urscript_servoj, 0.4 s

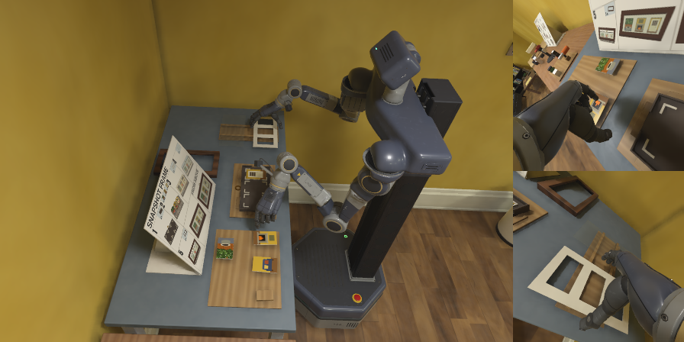R joints 102 45 -83 111 52 -72 0, 411 -379 851, 0 6 -100, 100 0 0, 96, tips 15 -24 116, 21 117 117, 4 118 118, -13 119 114, -28 116 94. L joints -35 20 13 111 -46 -115 56, 421 175 865, -2 1 -100, -52 -85 0, 46, tips 15 -5 124, 15 -89 126, 6 -44 74, -9 -40 66, -21 -39 59. Torso joints 536. Base. Camera 480 992 1951, -2 -70 -72, -100 -2 4
servoj([1.7775, 0.7903, -1.4406, 1.9366, 0.9109, -1.2641, -0.0054]) # right
rq_move(0) # right
set_thumb([0.015, -0.024, 0.116]) # right
set_index([0.021, 0.117, 0.117]) # right
set_middle([0.004, 0.118, 0.118]) # right
set_ring([-0.013, 0.119, 0.114]) # right
set_little([-0.028, 0.116, 0.094]) # right
servoj([-0.6177, 0.3414, 0.2227, 1.9287, -0.8039, -2.0092, 0.9688]) # left
rq_move(132) # left
set_thumb([0.015, -0.005, 0.124]) # left
set_index([0.015, -0.089, 0.126]) # left
set_middle([0.006, -0.044, 0.074]) # left
set_ring([-0.009, -0.040, 0.066]) # left
set_little([-0.021, -0.039, 0.059]) # left
set_torso([0.536])
set_base([0.000, 0.000, 0.0000])

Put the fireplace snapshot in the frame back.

servoj([1.7767, 0.7915, -1.4391, 1.9376, 0.9120, -1.2654, -0.0043]) # right
set_little([-0.028, 0.116, 0.093]) # right
servoj([-0.8242, 0.4589, 0.6437, 1.8218, -1.0516, -2.0062, 1.1371]) # left
set_middle([0.006, -0.044, 0.073]) # left
set_ring([-0.009, -0.040, 0.065]) # left
set_little([-0.022, -0.040, 0.059]) # left
set_base([0.000, 0.000, -0.0001])
